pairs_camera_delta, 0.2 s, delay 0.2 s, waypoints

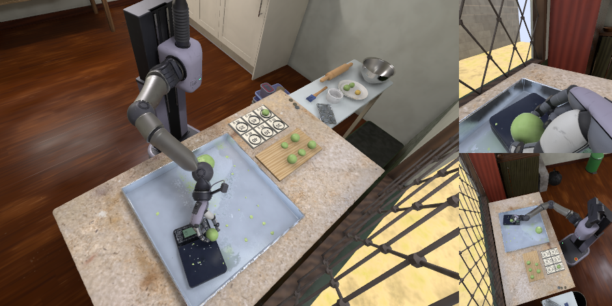R -58 262 755, 49 82 29, -66 57 -49, 22, tips 13 14 104, 13 60 105, 6 36 59, -8 34 53. Base. Camera 863, 10 -58 -81

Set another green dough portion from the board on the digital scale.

position x=-32 y=+56 z=+10 rotation rx=-0.9 ry=+2.7 rz=+3.5 grip=-3 thumb thumb_x=+0 thumb_y=+2 thumb_z=-1 index index_x=+0 index_y=-2 index_z=+0 middle middle_x=+0 middle_y=+0 middle_z=+2 ring ring_x=+0 ring_y=+0 ring_z=+1 | base forward=+0 left=+0 turn_left=+0.0
